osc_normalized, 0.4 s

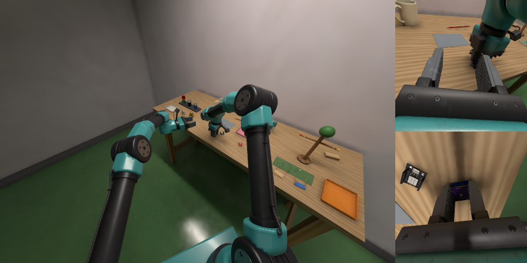R 673 -411 25, 1 1 -100, -51 86 0, 25. L 754 -273 121, 0 -100 0, -100 0 1, 54. Camera 49 -31 660, 71 -28 -65, -37 -93 0

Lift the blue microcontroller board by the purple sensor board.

[0.004, 0.001, 0.062, 0.000, 0.000, 0.000, 1.00, 0.000, 0.000, 0.000, 0.000, 0.000, 0.000, -0.14]
